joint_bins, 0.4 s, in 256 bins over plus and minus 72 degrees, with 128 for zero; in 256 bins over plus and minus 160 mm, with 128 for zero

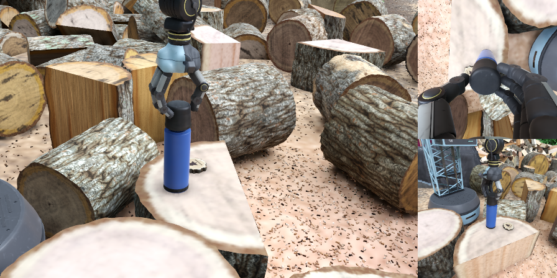R joints 23 55 17 106 -35 24 -152, 682 -105 568, 0 0 -100, -99 16 0, 66, tips 0 -50 175, 30 28 178, 0 40 178, -30 28 178. Torso joints 360. Camera 187 -1150 1026, 45 78 -43, 88 -47 6

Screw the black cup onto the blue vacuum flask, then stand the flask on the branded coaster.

128 129 127 128 127 127 129 86 128 128 128 128 128 128 128 128 128 128 128 128 128
